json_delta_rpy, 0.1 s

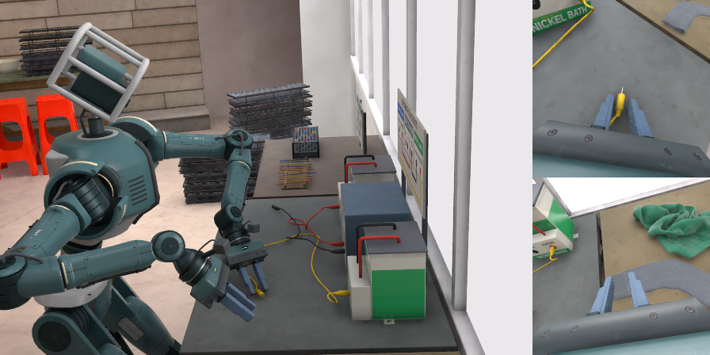R 422 -421 951, 71 1 -70, 1 -100 0, 26. L 409 -66 817, 37 -61 -71, -85 -52 0, 26. Base. Camera 571 -1661 1638, -7 95 -31, 100 6 -6

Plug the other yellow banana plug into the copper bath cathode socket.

{"left": {"grip": 0.00}}
